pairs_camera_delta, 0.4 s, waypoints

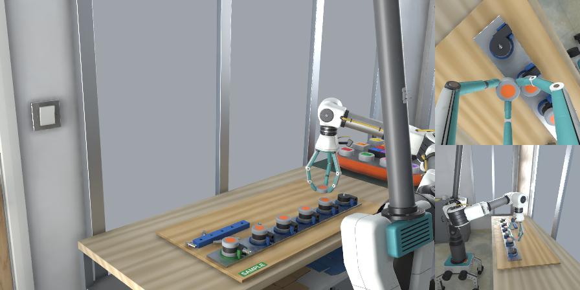R 388 156 1816, -2 96 27, -43 24 -87, 41, tips 0 -24 197, 22 13 199, -27 17 199. Base. Camera 742, 1 -96 -28

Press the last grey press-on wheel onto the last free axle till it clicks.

position x=+83 y=+3 z=+28 rotation rx=+0.1 ry=+0.6 rz=-0.3 grip=+9 thumb thumb_x=+0 thumb_y=+42 thumb_z=-17 index index_x=-58 index_y=-29 index_z=-34 middle middle_x=+59 middle_y=-36 middle_z=-35 | base forward=+0 left=+0 turn_left=+0.0
